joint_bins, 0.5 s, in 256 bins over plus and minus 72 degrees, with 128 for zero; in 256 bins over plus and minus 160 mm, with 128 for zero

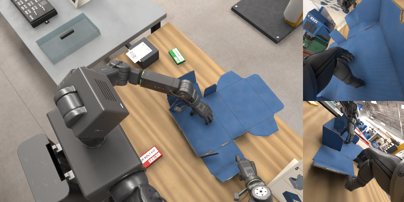R joints 33 58 -58 86 120 -42 -78, 482 -239 866, 11 26 -96, 37 89 28, 30, tips 13 10 91, 13 69 91, 5 37 63, -8 33 55, -18 33 50. L joints 35 27 -60 85 -124 48 160, 491 36 814, 1 -1 -100, -47 88 -1, 68, tips 12 2 104, 17 -78 105, 3 -79 104, -10 -80 102, -23 -81 89. Torso joints 801. Base. Camera 84 -303 2034, 19 40 -90, 86 -51 -4

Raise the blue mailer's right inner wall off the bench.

119 116 136 110 136 122 107 98 127 128 129 128 128 128 128 128 128 128 128 128 128 128 128 128 128 128 128 128 128 128 209 128 128 128 128 128 128 128 128 128 128 128 128 128 128 128 128 128 128 128
